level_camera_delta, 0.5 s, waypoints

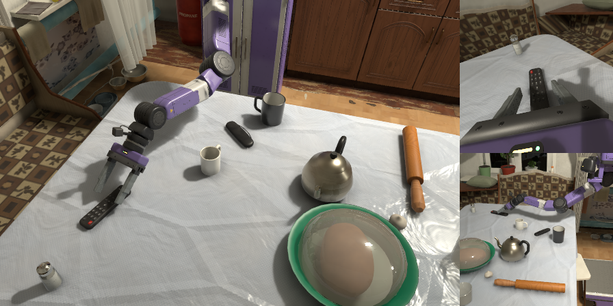R -341 833 683, -43 56 -71, -85 0 52, 72. Camera 877, 1 70 72, 100 -2 0

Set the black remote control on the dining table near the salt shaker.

R524441542505500497531
